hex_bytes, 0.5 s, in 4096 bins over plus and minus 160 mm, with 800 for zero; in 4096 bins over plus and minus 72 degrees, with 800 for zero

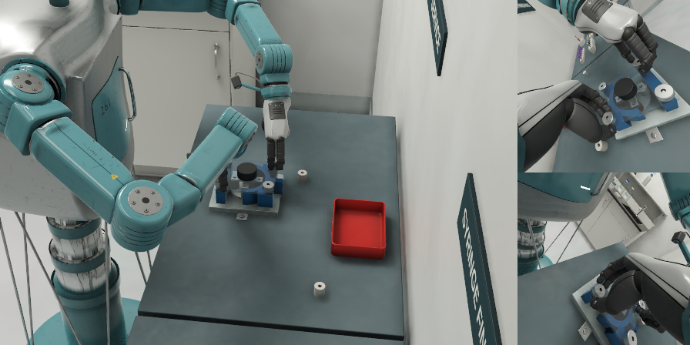R -79 989 1271, 0 100 -1, -21 1 98, 29, tips 15 25 124, 24 68 125, 7 69 126. L 35 990 1347, 0 100 1, -14 -1 99, 25, tips 14 -26 124, 23 -66 125, 6 -67 126. Base. Camera 1062, 0 61 80, 100 0 0

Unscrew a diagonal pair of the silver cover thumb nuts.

805806804803802DA3B4E7FE8108008008008008008008007F97FA8077FE7F8D9FB5D80D80B8097FD7E48007FF7E47FA800800800
